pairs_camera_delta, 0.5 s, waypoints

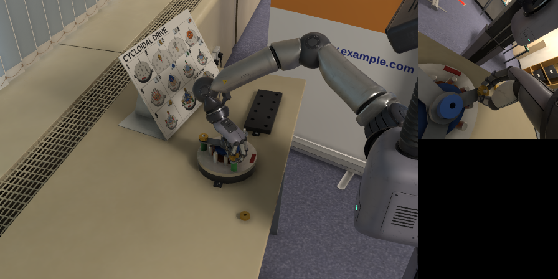R 71 43 1273, 0 80 61, 73 41 -54, 18, tips 10 23 104, 20 53 104, 5 55 105, -9 36 47. Base. Camera 903, 0 -79 -61

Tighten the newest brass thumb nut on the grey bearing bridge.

position x=+0 y=+0 z=-1 rotation rx=+0.0 ry=+0.8 rz=+0.6 grip=+7 thumb thumb_x=+0 thumb_y=-5 thumb_z=+0 index index_x=+0 index_y=+5 index_z=+0 middle middle_x=+0 middle_y=+4 middle_z=+0 ring ring_x=+0 ring_y=+0 ring_z=+0 | base forward=+0 left=+0 turn_left=+0.0
